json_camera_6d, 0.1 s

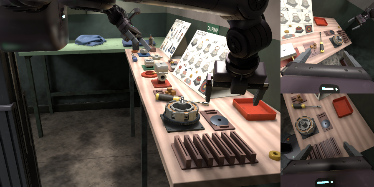R 243 14 667, 13 60 79, 98 7 -21, 110. L 10 -211 1105, 58 73 -36, -46 -7 -88, 110. Base. Camera 388, -1 -93 -36
{"right": {"position": [0.243, 0.014, 0.667], "rotation": [0.175, -0.798, 0.576, 0.976, 0.065, -0.206], "gripper": 0.110}, "left": {"position": [0.010, -0.211, 1.105], "rotation": [0.668, -0.682, -0.298, -0.465, -0.070, -0.883], "gripper": 0.110}, "base": [0.000, 0.000, 0.000]}

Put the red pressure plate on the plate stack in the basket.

{"right": {"position": [0.243, 0.014, 0.667], "rotation": [0.175, -0.798, 0.576, 0.976, 0.065, -0.206], "gripper": 0.110}, "left": {"position": [0.020, -0.216, 1.138], "rotation": [0.722, -0.646, -0.248, -0.339, -0.019, -0.940], "gripper": 0.110}, "base": [0.000, 0.000, 0.000]}
